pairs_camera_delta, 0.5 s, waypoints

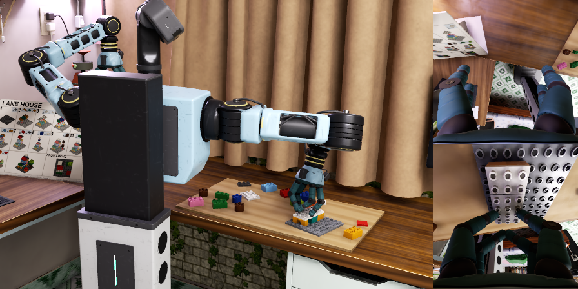R 260 197 1707, -25 97 2, 69 20 -70, 28, tips 18 -19 130, 19 25 132, -19 5 126, -19 -5 126. L -377 -198 1988, -1 96 27, 94 10 -32, 112, tips 19 66 131, 19 -66 131, -19 -66 131, -19 66 131. Base. Camera 1453, 1 -96 -27

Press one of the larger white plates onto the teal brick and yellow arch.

R: position x=-1 y=+8 z=+0 rotation rx=-0.3 ry=-0.3 rz=+0.7 grip=-15 thumb thumb_x=+1 thumb_y=+21 thumb_z=-8 index index_x=+0 index_y=-38 index_z=-18 middle middle_x=+0 middle_y=-15 middle_z=-9 ring ring_x=+0 ring_y=+15 ring_z=-9 | L: position x=+1 y=+0 z=+0 rotation rx=+0.0 ry=+0.0 rz=+0.1 | base forward=+0 left=+0 turn_left=+0.0
